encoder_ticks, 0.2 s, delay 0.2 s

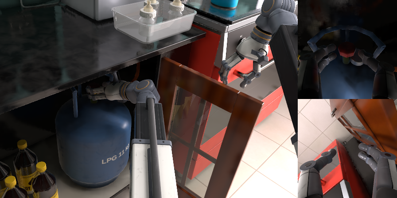R joints -3 112 249 15 -112 -90, 664 -83 710, -2 24 -97, -14 96 24, 52, tips 0 -35 146, 12 34 146, -12 34 146. L joints 2 88 140 -62 -49 162, 760 357 579, 62 69 -39, 75 -67 0, 51, tips 0 35 146, 12 -34 147, -12 -34 147. Torso joints 187. Camera -130 227 1174, 82 -5 -58, 1 -100 10
2018,3324,249,2219,772,1028,52,0,-35,146,12,34,146,-12,34,146,2070,3046,140,1348,1488,3895,51,0,35,146,12,-34,147,-12,-34,147,187

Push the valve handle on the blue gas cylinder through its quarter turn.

2018,3324,249,2219,772,1028,52,0,-35,145,12,34,147,-12,34,147,2100,3038,157,1352,1518,3886,52,0,35,146,12,-33,146,-12,-33,146,187
